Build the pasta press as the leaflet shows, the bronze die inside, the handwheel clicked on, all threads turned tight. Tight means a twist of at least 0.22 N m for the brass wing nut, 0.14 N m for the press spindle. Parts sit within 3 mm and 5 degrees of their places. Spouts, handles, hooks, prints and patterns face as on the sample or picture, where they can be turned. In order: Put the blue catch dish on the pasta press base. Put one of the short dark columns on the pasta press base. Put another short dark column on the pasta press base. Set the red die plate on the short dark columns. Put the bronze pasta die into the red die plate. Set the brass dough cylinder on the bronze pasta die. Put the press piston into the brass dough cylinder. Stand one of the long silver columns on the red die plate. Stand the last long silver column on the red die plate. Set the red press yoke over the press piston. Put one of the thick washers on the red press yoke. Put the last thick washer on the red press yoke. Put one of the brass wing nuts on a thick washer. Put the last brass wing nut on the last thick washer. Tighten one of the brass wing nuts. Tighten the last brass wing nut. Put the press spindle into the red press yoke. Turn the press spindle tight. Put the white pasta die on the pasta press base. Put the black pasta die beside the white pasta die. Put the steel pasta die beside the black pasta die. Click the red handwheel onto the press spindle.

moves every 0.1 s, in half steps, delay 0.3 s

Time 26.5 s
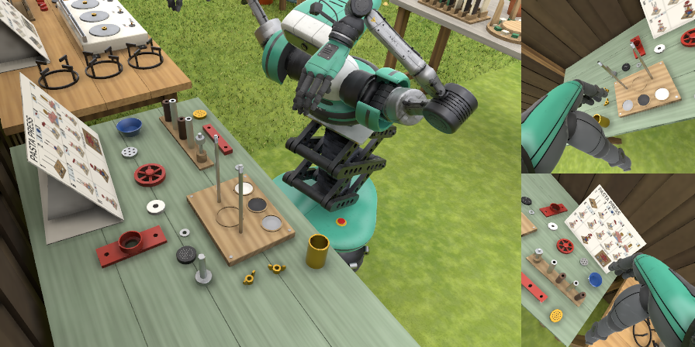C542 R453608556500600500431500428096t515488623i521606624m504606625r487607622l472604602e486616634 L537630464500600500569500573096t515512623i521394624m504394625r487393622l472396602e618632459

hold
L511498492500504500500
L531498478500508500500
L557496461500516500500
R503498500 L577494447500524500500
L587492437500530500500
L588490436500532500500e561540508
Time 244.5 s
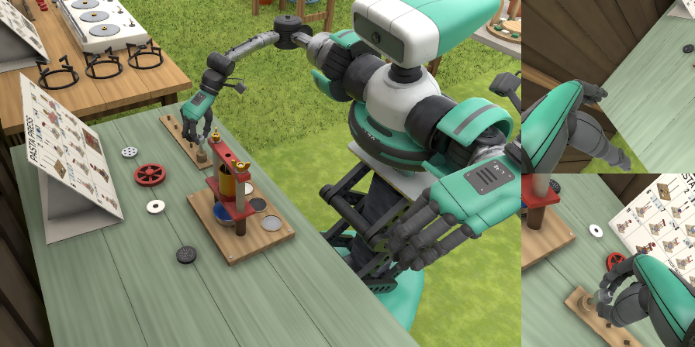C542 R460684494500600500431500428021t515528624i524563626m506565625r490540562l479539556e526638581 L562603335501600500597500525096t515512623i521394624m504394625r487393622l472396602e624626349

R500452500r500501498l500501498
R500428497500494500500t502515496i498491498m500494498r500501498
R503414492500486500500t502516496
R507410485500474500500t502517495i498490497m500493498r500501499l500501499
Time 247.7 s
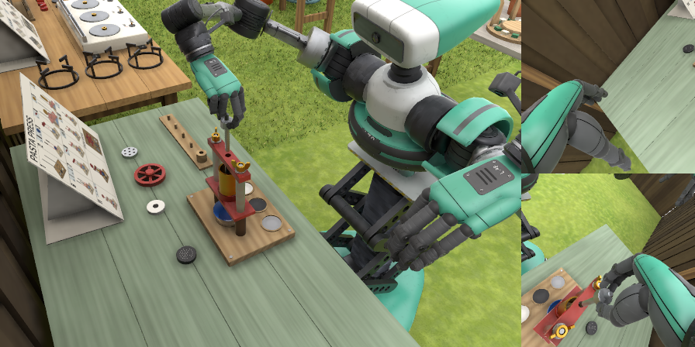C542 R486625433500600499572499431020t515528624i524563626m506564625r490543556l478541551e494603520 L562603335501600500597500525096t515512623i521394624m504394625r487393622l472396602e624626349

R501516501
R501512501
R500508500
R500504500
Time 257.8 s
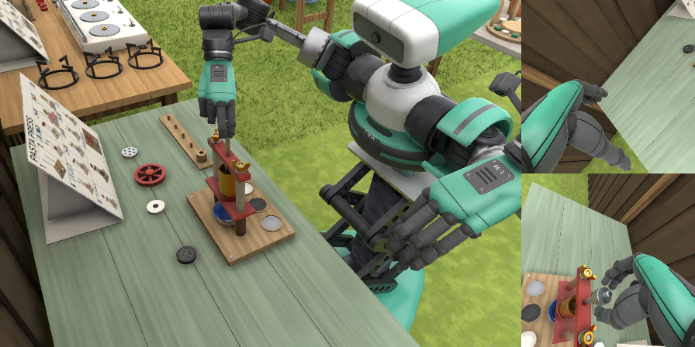C542 R485630433500600501516501401033t515523624i523570625m506571625r490540566l478539559e495607534 L562603335501600500597500525096t515512623i521394624m504394625r487393622l472396602e624626349

R503500500501380499500t500499500i500496500m500496500e501504381
R503500500501388499500i500501500m500496500
R501500499501426499500t500506498i500497499m500498499
Rt501521494i499491497m500493497r500500498l501500498
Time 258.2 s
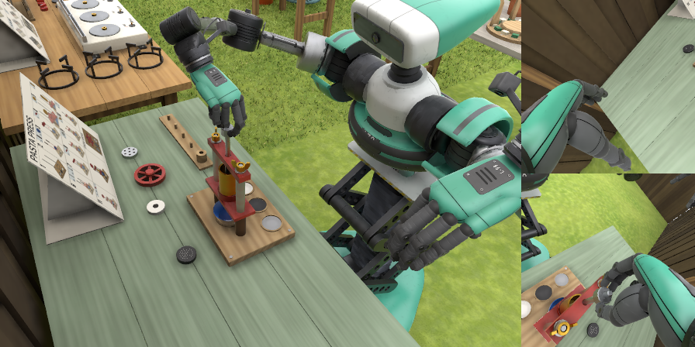C542 R485630433500600500583500444024t515527625i523566625m506566625r490540566l478539559e491612518 L562603335501600500597500525096t515512623i521394624m504394625r487393622l472396602e624626349

Rt503532488i498485495m499488494r500500497
R503498503501508501500l501500497
R501500501501546501500t503530488i498484495m500487494r500500497e493492547
R503500500501588501500t504533486i498483494m500486494r500500497l501500498
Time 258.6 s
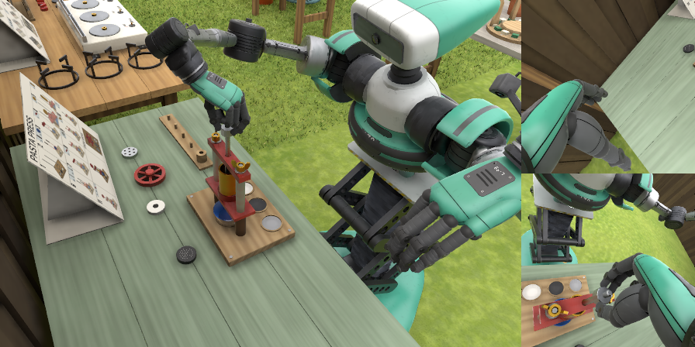C542 R485630432501600500599499484021t515529624i524565625m506563624r490540565l479539558e492612502 L562603335501600500597500525096t515512623i521394624m504394625r487393622l472396602e624627349

R503500503500612500500l500500498
R501500501499618501500r500500497l500500498e502496613
R501500499499620501500t507533486l500500498
R501500499499620501500e522476594
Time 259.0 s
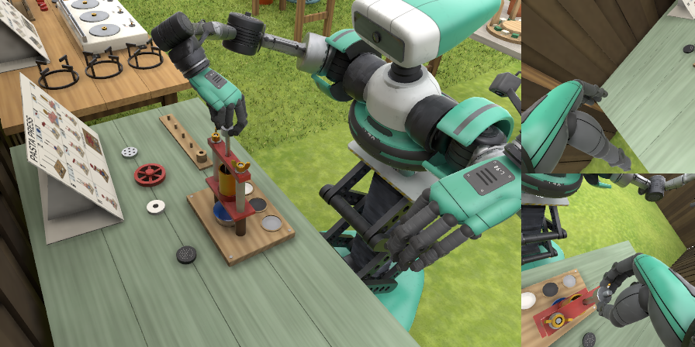C542 R485630433500600501585501448019t514529624i524564625m506563624r490540561l479539556e491611510 L562603335500600500597500525096t515512623i521394624m504394625r487393622l472396602e625626349

R501500499497618500500t507530488i497486495m500488495r500501497l500501498
R501500499499618501500t507533486i497484495m500486494e529458550
R503500497500618500500
R503500497500618500500t507533486i497484494r500501499l500501499e530440499
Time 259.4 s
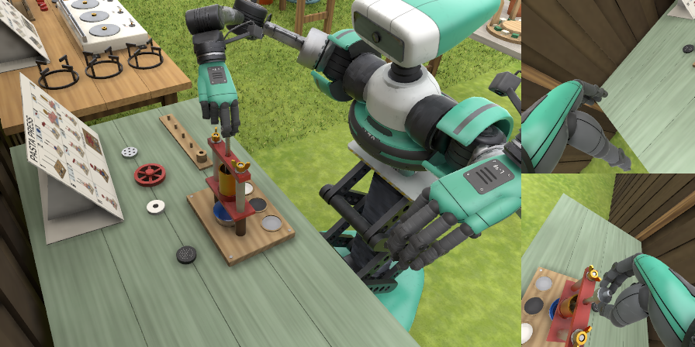C542 R485631433500600501519501402019t513529624i524564625m506563624r490540559l479540553e493609531 L562603335501600500597500525096t515512623i521394624m504394625r487393622l472396602e625626349

R503500497499618501500t508533486
R500500497500618503500
R500500497501618501500r499501499e530430425
R500500497501620501500
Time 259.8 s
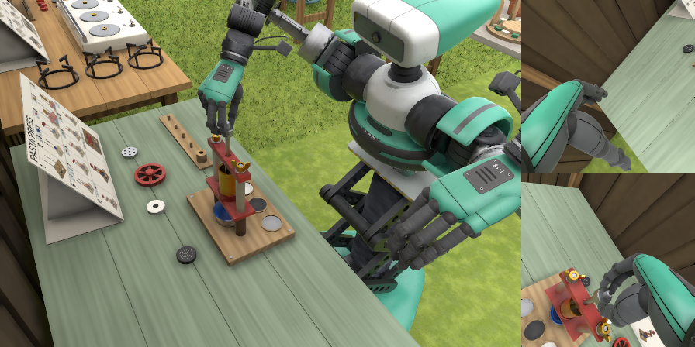C542 R486631433501600500442501419019t513529624i524564625m506563624r490541557l478541552e499600537 L562603335501600500597500525096t515512623i521394624m504394625r487393622l472396602e624626349

R500500497501620501500e536442397
R500500497501620501500
R499500499503620500500
R499500499503618500500e528490391
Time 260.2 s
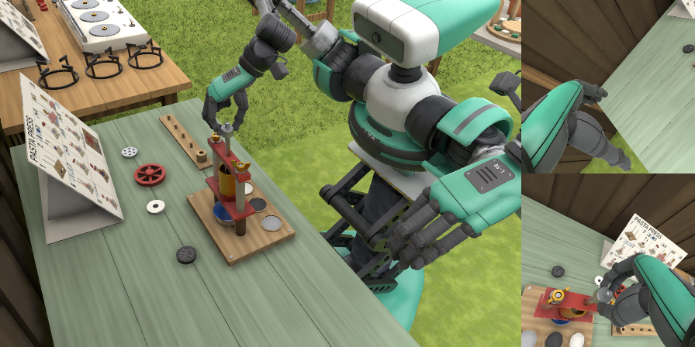C542 R486631433501600499401501487019t514529624i524564625m506563624r490542556l478541551e504587525 L562603335501600500597500525096t515512623i521394624m504394625r487393622l472396602e624627349

R499500499503618500500
R499500499503612500500t509534485r500501500e540494407
R497500500503574500500
R497498500501532501500e523492472
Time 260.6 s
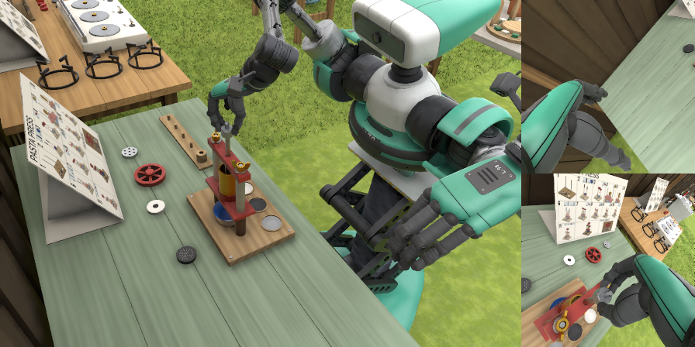C542 R486631433500600499422501563019t514529624i524564625m506563624r490542556l478541551e510582504 L562603335501600500597500525096t515512623i521394624m504394625r487393622l472396602e624626349

hold
hold
hold
R497498500500496500500t504518494i499491497m500493497
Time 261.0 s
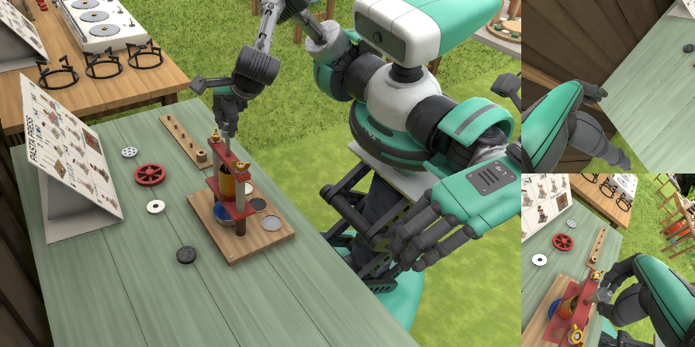C542 R486631433500600500456500590019t514530624i524564625m506563624r490543556l478541551e515581492 L562603335500600500597500525096t515512623i521394624m504394625r487393622l472396602e625626349

R497498500500488500500t500499500i500499500m500499500
R497498500501452499500i500501500m500501500
R497498500501416499500t500499500i500502500m500502500e494484562
R500498500501390499500t500499500i500503500m500502500
R501498501500384500500t500499500i500503500m500502500
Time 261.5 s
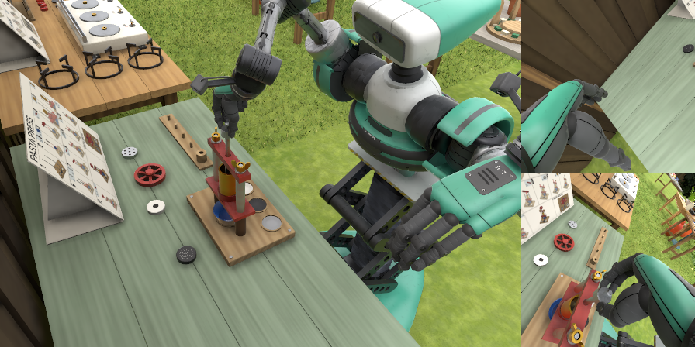C542 R486631433499600500454500589020t514528624i524565625m506563625r490543556l478541551e516581492 L562603335500600500597500525096t515512623i521394624m504394625r487393622l472396602e625626349

R501498501500382500500t500494500i500506500m500507500r500498503l500499501e455524606
R500500500499382499500i500504500r500497504l501498505e443552604
R500500500499384499500t500497500r500498506l500499504
R499500501500384500500r500500504l500499503
